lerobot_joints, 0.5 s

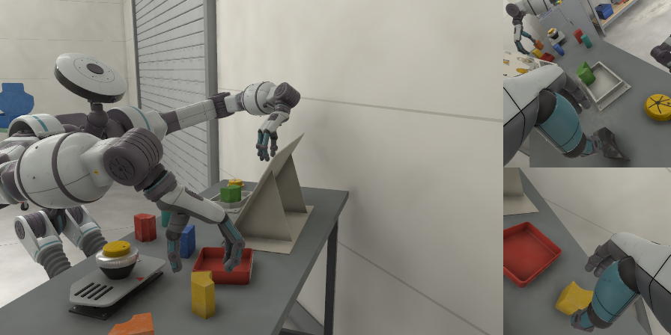R joints 126 42 -72 56 99 -72 -32, 974 -356 104, 0 1 -100, 73 69 0, 79, tips 21 8 153, 30 108 154, 6 108 154. L joints -3 104 50 98 136 -83 -67, 622 444 151, 0 0 -100, -7 100 0, 55, tips 22 -20 153, 29 -95 155, 6 -96 155. Torso joints 267. Base. Camera 1496 -943 474, -55 80 -22, 82 57 0
{"right_j1.pos": 126.4, "right_j2.pos": 42.5, "right_j3.pos": -72.4, "right_j4.pos": 56.0, "right_j5.pos": 99.3, "right_j6.pos": -72.3, "right_j7.pos": -31.5, "right_grip.pos": 67, "right_thumb_x.pos": 21.5, "right_thumb_y.pos": 8.3, "right_thumb_z.pos": 153.2, "right_index_x.pos": 29.8, "right_index_y.pos": 108.1, "right_index_z.pos": 154.5, "right_middle_x.pos": 5.9, "right_middle_y.pos": 108.2, "right_middle_z.pos": 154.5, "left_j1.pos": -3.3, "left_j2.pos": 104.0, "left_j3.pos": 50.2, "left_j4.pos": 98.2, "left_j5.pos": 135.7, "left_j6.pos": -82.6, "left_j7.pos": -66.6, "left_grip.pos": 46, "left_thumb_x.pos": 21.7, "left_thumb_y.pos": -20.3, "left_thumb_z.pos": 153.3, "left_index_x.pos": 29.4, "left_index_y.pos": -95.5, "left_index_z.pos": 154.8, "left_middle_x.pos": 6.1, "left_middle_y.pos": -96.3, "left_middle_z.pos": 155.0, "t1.pos": 267.5, "forward.pos": 0.0, "left.pos": 0.0, "turn_left.pos": 0.0}

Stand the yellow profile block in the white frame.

{"right_j1.pos": 124.1, "right_j2.pos": 44.3, "right_j3.pos": -73.5, "right_j4.pos": 59.1, "right_j5.pos": 99.9, "right_j6.pos": -69.0, "right_j7.pos": -31.9, "right_grip.pos": 42, "right_thumb_x.pos": 21.6, "right_thumb_y.pos": 24.0, "right_thumb_z.pos": 153.2, "right_index_x.pos": 29.8, "right_index_y.pos": 92.3, "right_index_z.pos": 154.5, "right_middle_x.pos": 5.9, "right_middle_y.pos": 92.4, "right_middle_z.pos": 154.5, "left_j1.pos": -3.3, "left_j2.pos": 104.0, "left_j3.pos": 50.3, "left_j4.pos": 98.2, "left_j5.pos": 135.7, "left_j6.pos": -82.7, "left_j7.pos": -66.7, "left_grip.pos": 47, "left_thumb_x.pos": 21.6, "left_thumb_y.pos": -20.4, "left_thumb_z.pos": 153.3, "left_index_x.pos": 29.3, "left_index_y.pos": -95.6, "left_index_z.pos": 154.8, "left_middle_x.pos": 6.2, "left_middle_y.pos": -96.1, "left_middle_z.pos": 154.9, "t1.pos": 267.1, "forward.pos": 0.0, "left.pos": -0.1, "turn_left.pos": 0.0}
